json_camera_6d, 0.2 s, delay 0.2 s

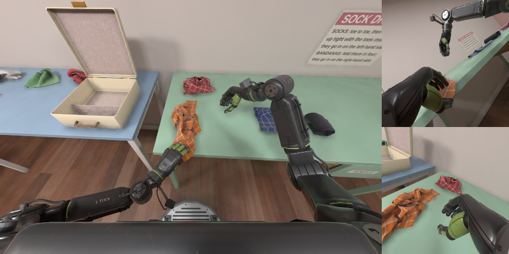R 155 -92 580, -39 59 71, -21 -81 55, 30, tips 15 24 124, 21 69 125, 4 70 126, -13 70 122, -27 72 109. L -28 129 579, 43 -4 90, -41 88 24, 32, tips 15 -24 124, 21 -70 125, 4 -71 125, -13 -71 122, -28 -73 109. Base. Head 0 52. Camera 720, 0 -62 -79
{"right": {"position": [0.155, -0.092, 0.580], "rotation": [-0.897, -0.071, -0.437, -0.207, -0.806, 0.555], "gripper": 0.030, "thumb": [0.015, 0.024, 0.124], "index": [0.021, 0.069, 0.125], "middle": [0.004, 0.070, 0.126], "ring": [-0.013, 0.070, 0.122], "little": [-0.027, 0.072, 0.109]}, "left": {"position": [-0.028, 0.129, 0.579], "rotation": [0.802, 0.474, -0.363, -0.410, 0.879, 0.241], "gripper": 0.032, "thumb": [0.015, -0.024, 0.124], "index": [0.021, -0.070, 0.125], "middle": [0.004, -0.071, 0.125], "ring": [-0.013, -0.071, 0.122], "little": [-0.028, -0.073, 0.109]}, "base": [0.000, 0.000, 0.000], "head": [0.000, 0.907]}

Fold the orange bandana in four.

{"right": {"position": [0.155, -0.091, 0.580], "rotation": [-0.897, -0.071, -0.437, -0.207, -0.806, 0.555], "gripper": 0.030, "thumb": [0.015, 0.024, 0.124], "index": [0.021, 0.068, 0.125], "middle": [0.004, 0.069, 0.126], "ring": [-0.013, 0.069, 0.122], "little": [-0.027, 0.072, 0.109]}, "left": {"position": [-0.028, 0.127, 0.575], "rotation": [0.803, 0.474, -0.362, -0.410, 0.879, 0.242], "gripper": 0.022, "thumb": [0.015, -0.028, 0.124], "index": [0.021, -0.064, 0.125], "middle": [0.004, -0.064, 0.125], "ring": [-0.013, -0.063, 0.122], "little": [-0.027, -0.065, 0.109]}, "base": [0.000, 0.000, 0.000], "head": [0.000, 0.907]}
